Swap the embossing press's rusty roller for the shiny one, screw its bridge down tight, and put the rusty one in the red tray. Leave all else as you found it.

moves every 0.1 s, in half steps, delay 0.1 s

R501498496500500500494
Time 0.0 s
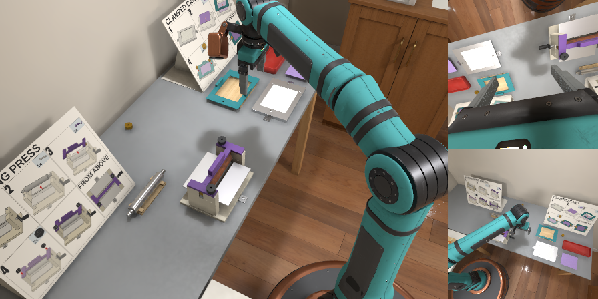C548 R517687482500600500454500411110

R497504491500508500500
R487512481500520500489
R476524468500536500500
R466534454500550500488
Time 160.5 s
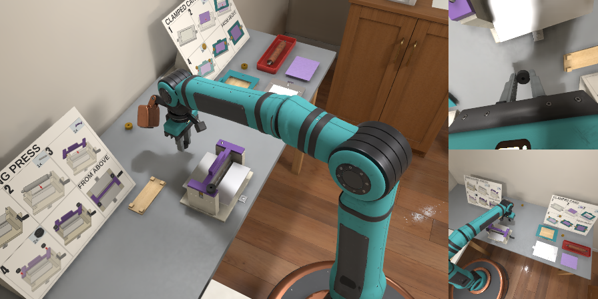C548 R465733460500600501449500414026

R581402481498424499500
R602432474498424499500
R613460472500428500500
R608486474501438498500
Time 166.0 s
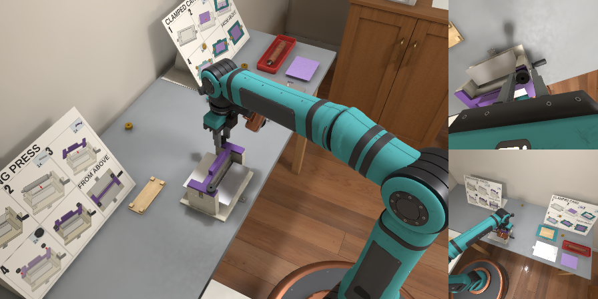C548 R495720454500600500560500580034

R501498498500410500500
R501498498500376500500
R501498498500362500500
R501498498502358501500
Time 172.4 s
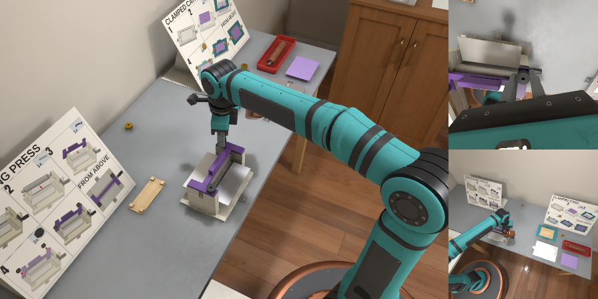C548 R494721454500600500520500598026

R501498498500576500510
R501498498500542500508
hold
hold
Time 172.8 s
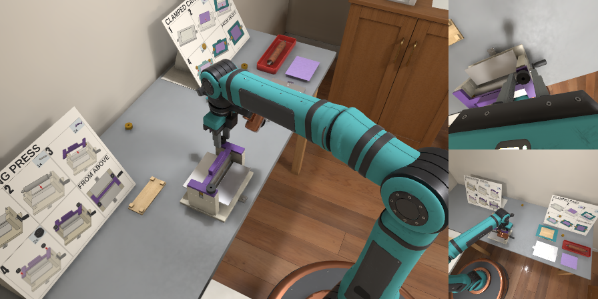C548 R494721454500600500559500581034

hold
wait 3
R502496499500454500500
R502496499500406500500
R502498499500372500500
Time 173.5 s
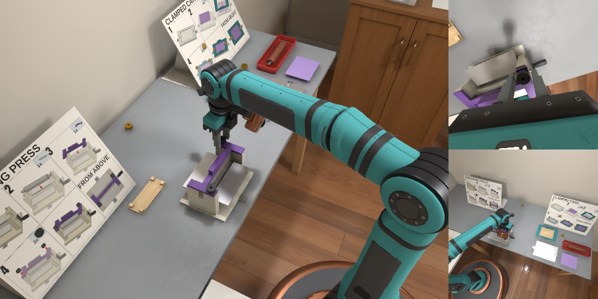C548 R494721454500600500556500583034

R501498498500360500500
R501498498500358500500
R501498498502358501500
R501498496501358502500
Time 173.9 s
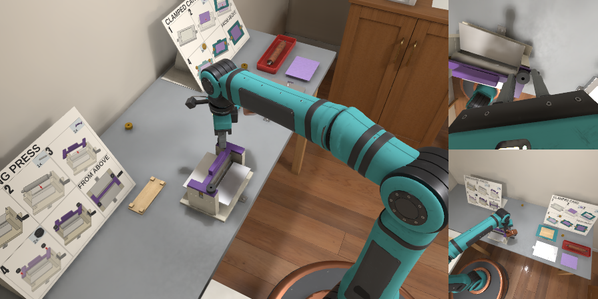C548 R494721454500600500482500598034

R501498496501356502500
R501496498500356500500
R502496499502356501500
R502498499502358501500
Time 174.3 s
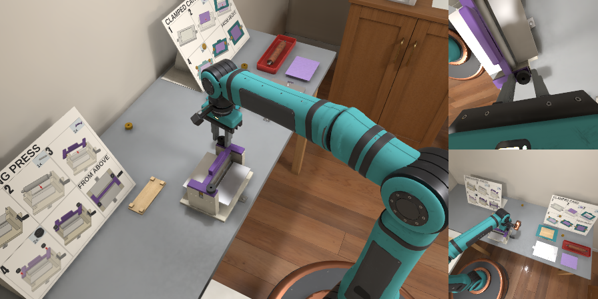C548 R494721453500600500415500552034

R502498499500358500500
R501498498500358500500
R501498498500358500500
R501498498499358502500
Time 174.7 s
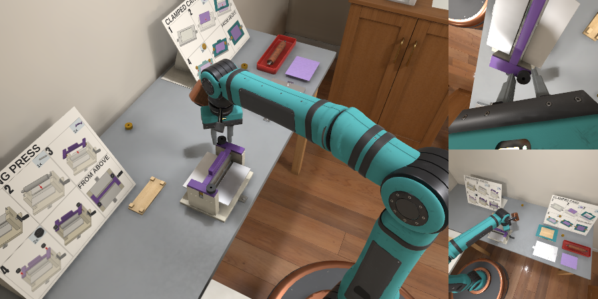C548 R495721454500600500404500472034

R501498498499356502500
R501498498499356502500
R501498498500356500500
R502496499500358500500
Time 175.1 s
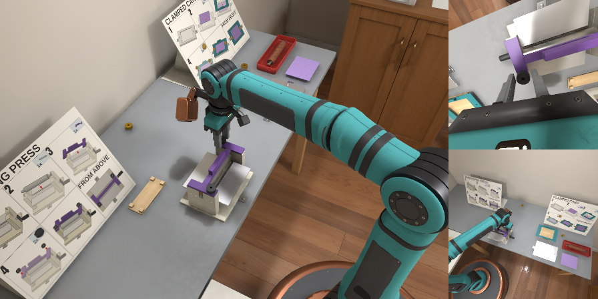C548 R494721453500600500456500410034

R502496499500358500500
R502498499500358500500
R501498498500358500500
R501498498500356500500
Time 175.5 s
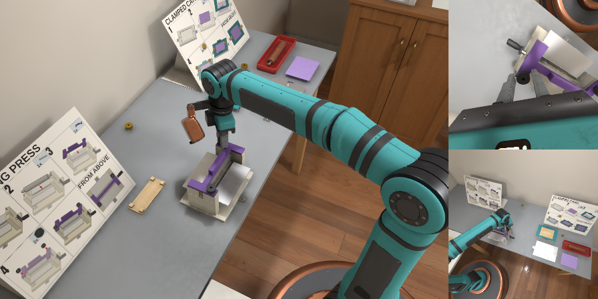C548 R495721454500600500527500404034

R501498498500356500500
R501498498500356500500
R501498498500358500500
R501498498500358500500
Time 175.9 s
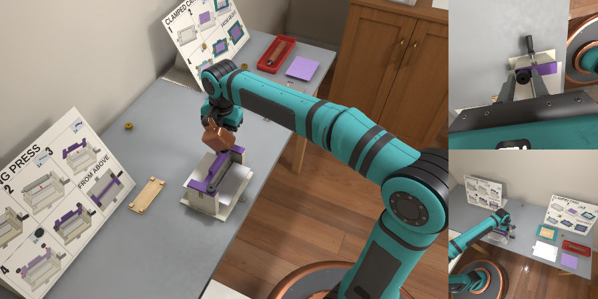C548 R495721453500600500590500456034

R501496498500366500500
R501496498500404500500
R501498498502448499500
R502498499
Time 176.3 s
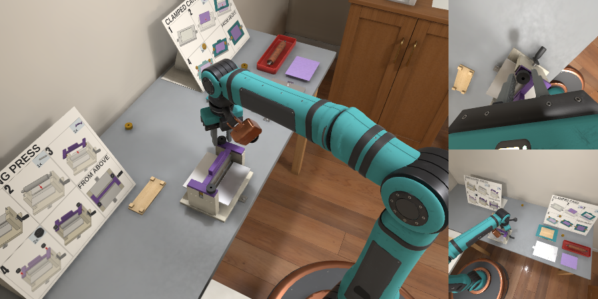C548 R494721453499600499592501540034

R502498499500496500466
R501498498500500500500
R501498498500500500500
hold
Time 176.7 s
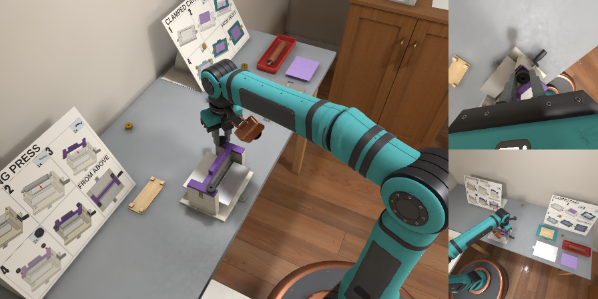C548 R494721453500600500588500547026

R501498498500508500500
R501498498500546500500
R501498498500588500500
R502498499500620500500
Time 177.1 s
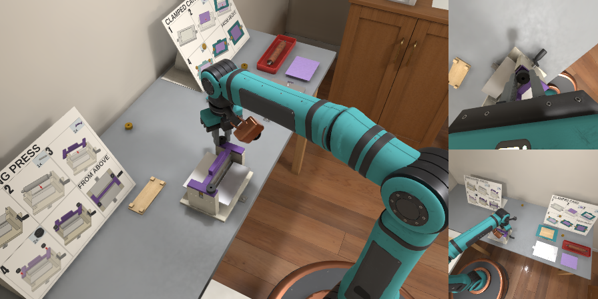C548 R494721453500600500591500541026

R502498499500634500500
R502498499500638500500
R502498499500640500500
R502498499500640500500
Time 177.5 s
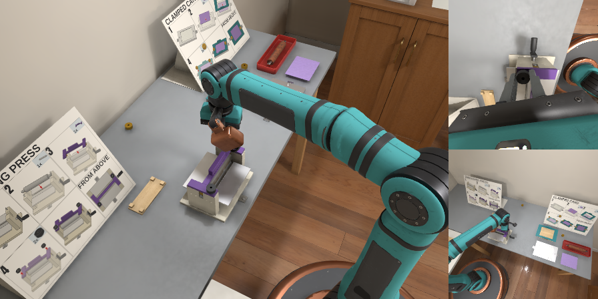C548 R494721453500600500595500469026

R502498499500640500500
R502498499500640500500
R502498499500640500500
R502498499500640500500
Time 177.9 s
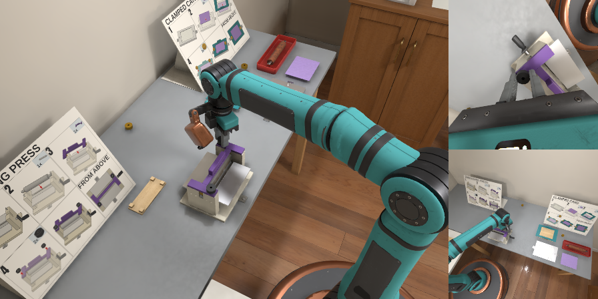C548 R494721453500600500543500410026

R502498499500640500500
R502498499500640500500
R502498499500640500500
R502498499499640502500
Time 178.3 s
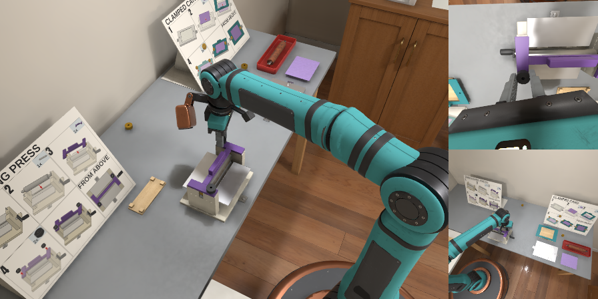C548 R494721454500600500463500407026

R502498499500640500500
R503498497500640500500
R503498497500640500500
R503498497500640500500
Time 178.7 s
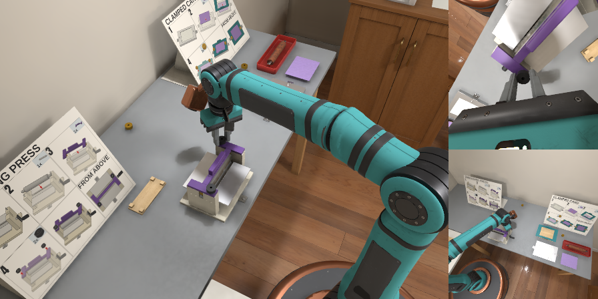C548 R494721454500600500407500463026

R503498497500640500500
R501498498500640500500
R501498498500640500500
R501498498500640500500
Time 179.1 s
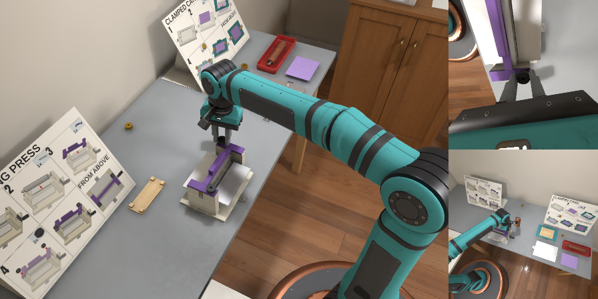C548 R494721454500600500410500543026

R501498498500640500500
R501498498500640500500
R501498498500640500500
R501498498500640500500
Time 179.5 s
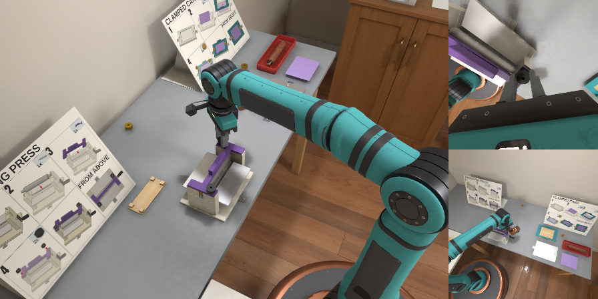C548 R495721454500600500469500595026

R501498498500634500500
R501498498500608500500
R501498498500574500510
R501498498500540500508
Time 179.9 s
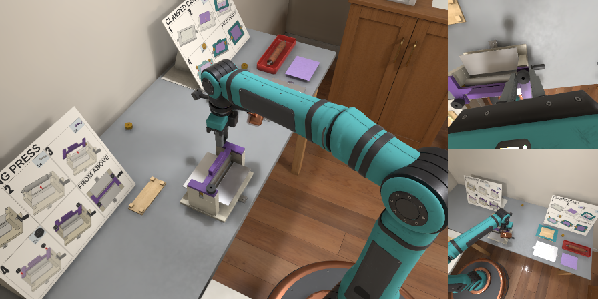C548 R495721453500600500537500593026

R501498498500518500500
hold
hold
hold
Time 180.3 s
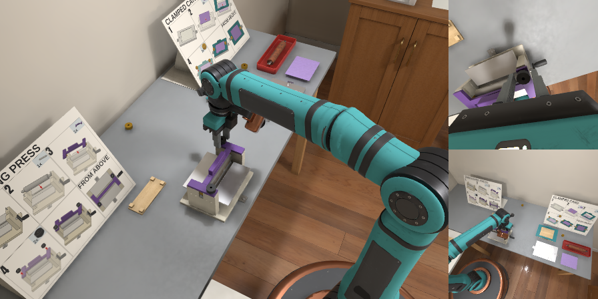C548 R494721453500600500559500580034

R502498499500454500500
R502498499500406500500
R501498498500372500500
R501498498502360501500
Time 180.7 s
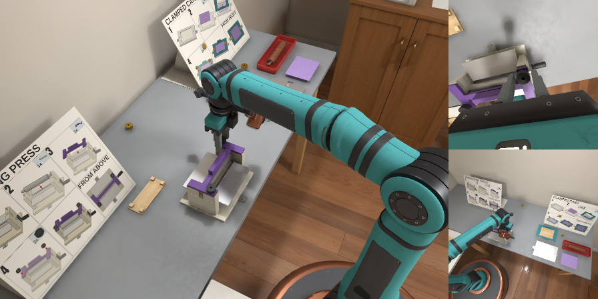C548 R495721454500600500541500591034

R501496498502358501500
R501496498502358501500
R501496498500358500500
R501498498500358500500
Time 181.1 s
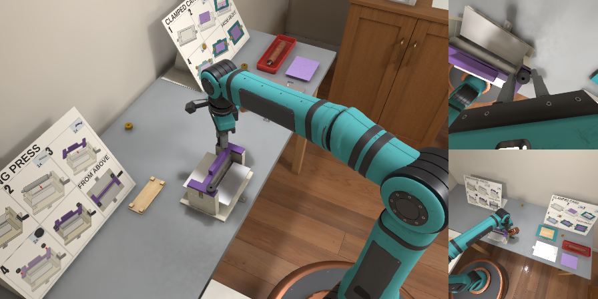C548 R494721454500600500461500592034

R502498499500358500500
R502498499501358502500
R502498499501356502500
R501498498500356500500
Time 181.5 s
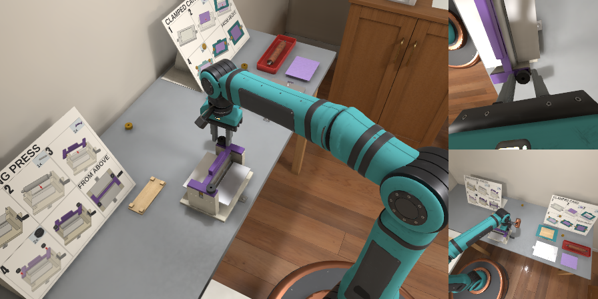C548 R494721454500600500406500534034

R501498498500358500500
R501498498500358500500
R502498499499358502500
R503498497499358502500
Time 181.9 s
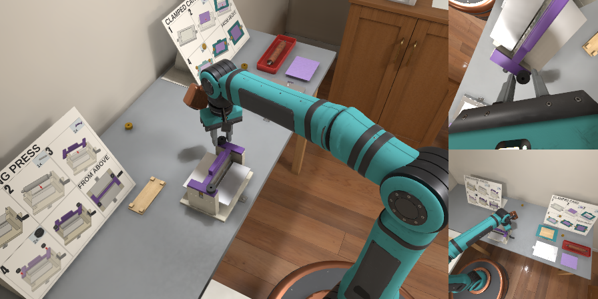C548 R494721454500600500412500453034

R501498498500358500500
R501496498502356501500
R501496498500356500500
R501496498500358500500
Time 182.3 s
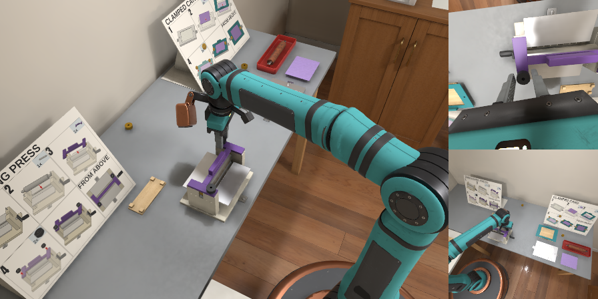C548 R494721454500600500476500403034

R501498498500358500500
R501498498500358500500
R502498499500358500500
R502498499500358500500
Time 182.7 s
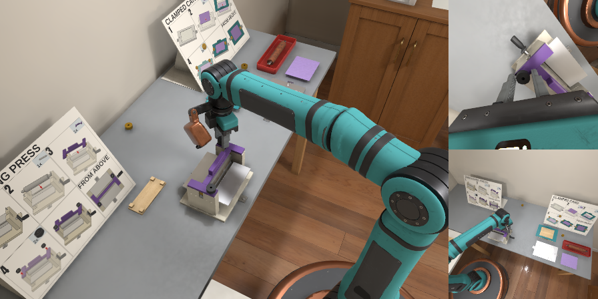C548 R494721453500600500556500417034

R501498498500356500500
R501498498500356500500
R501498498501356498500
R501498498501366498500
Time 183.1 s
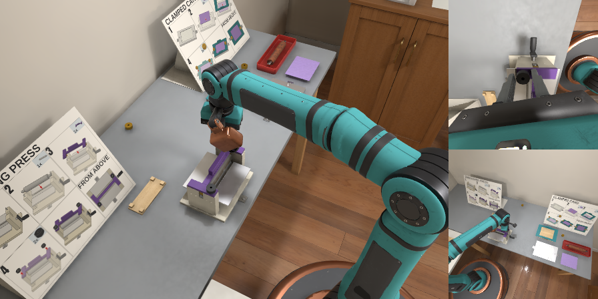C548 R494721453499600500599501486034

R501498498501404498500
R501498498500448500500
hold
R502496499500496500466
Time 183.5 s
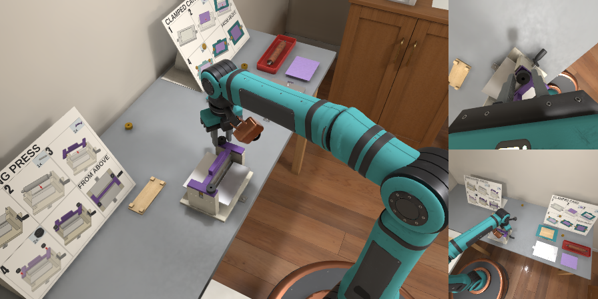C548 R494721453500600500589500545034

hold
hold
hold
R501498498500508500500
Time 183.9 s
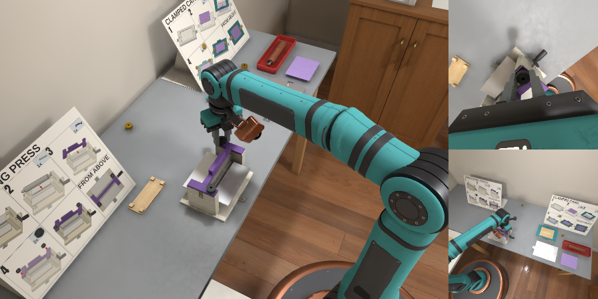C548 R494721453500600500588500547026

R501498498500546500500
R501498498500588500500
R502498499500622500500
R502498499500634500500
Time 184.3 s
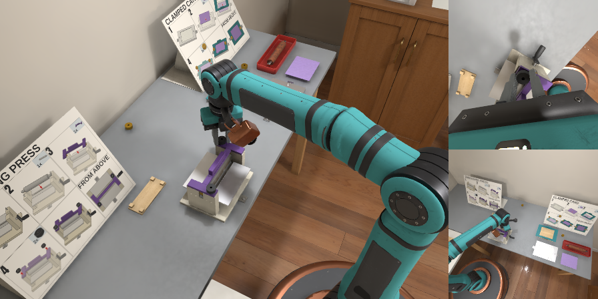C548 R494721453500600500598500518026

R502498499500638500500
R502498499500640500500
R502498499500640500500
R502498499500640500500
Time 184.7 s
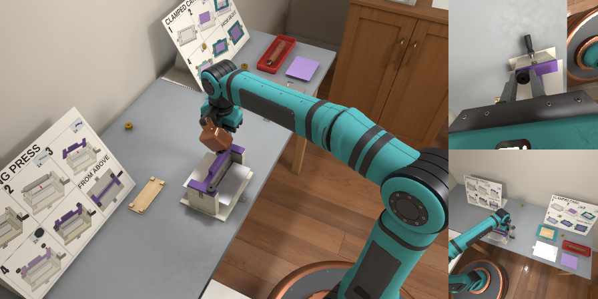C548 R494721453500600500581500442026

R502498499500640500500
R502498499500640500500
R502498499500640500500
R502498499500640500500
